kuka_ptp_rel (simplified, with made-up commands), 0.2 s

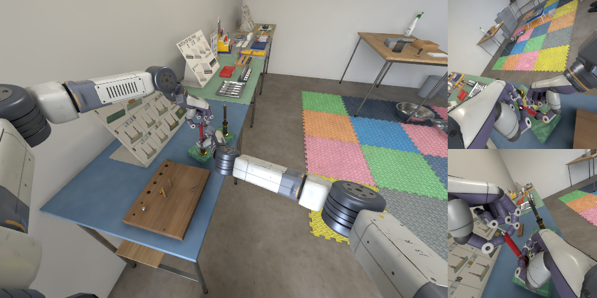R joints 64 1 -87 72 -1 -42 149, 655 220 872, 30 85 -44, 94 -33 0, 1, tips 18 35 107, 19 56 108, 7 45 63, -10 43 56, -22 42 51. L joints 98 46 -102 79 108 -50 -18, 655 215 937, -2 0 -100, -69 72 2, 2, tips 20 -35 106, 18 -57 108, 6 -45 62, -11 -43 55, -22 -43 50. Torso joints 633. Head 12 44. Camera 131 17 1349, 71 15 -69, 20 -98 0

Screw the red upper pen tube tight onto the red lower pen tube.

R: PTP_REL {A1 -0.51, A2 -0.09, A3 -0.05, A4 -0.47, A5 -0.74, A6 0.40, A7 0.36}
R: GRIP(0.0)
L: PTP_REL {A1 -3.76, A2 -2.49, A3 4.84, A4 -7.00, A5 7.39, A6 -7.28, A7 -19.14}
L: GRIP(0.0)
L: SET_little({little_x -0.5, little_y 1.0, little_z 1.1})
SET_torso({t1 5.0})
